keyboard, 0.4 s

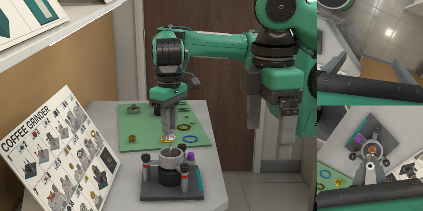R 19 402 943, 0 100 1, -61 1 -79, 21. L 171 257 555, 0 100 0, 13 0 -99, 110. Camera 1457, -1 34 94, 100 3 0

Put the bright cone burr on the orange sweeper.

R> d3 f7 s8 x9
